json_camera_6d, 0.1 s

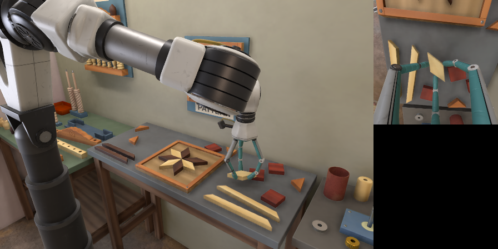R 191 171 894, 4 92 40, 89 -21 40, 41, tips 0 -26 199, 25 14 200, -23 12 199. Base. Camera 563, -4 -92 -40
{"arm": {"position": [0.191, 0.171, 0.894], "rotation": [-0.454, -0.340, 0.824, 0.890, -0.211, 0.404], "gripper": 0.041, "thumb": [0.000, -0.026, 0.199], "index": [0.025, 0.014, 0.200], "middle": [-0.023, 0.012, 0.199]}, "base": [0.000, 0.000, 0.000]}

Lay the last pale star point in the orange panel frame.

{"arm": {"position": [0.150, 0.139, 0.928], "rotation": [-0.578, -0.306, 0.756, 0.815, -0.256, 0.520], "gripper": 0.026, "thumb": [0.000, -0.022, 0.198], "index": [0.016, 0.009, 0.198], "middle": [-0.017, 0.011, 0.198]}, "base": [0.000, 0.000, 0.000]}
